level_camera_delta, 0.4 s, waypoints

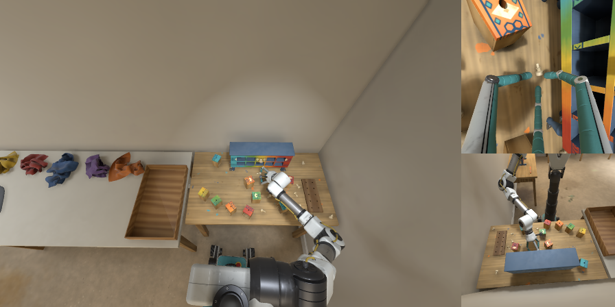R 229 1196 597, -21 82 54, 55 -36 75, 31, tips 0 -22 200, 18 11 199, -18 11 200. Base. Camera 2041, 0 84 55, 100 0 0

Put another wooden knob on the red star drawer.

R512485491499499501499t500500500i500500500m499500499 B500500500
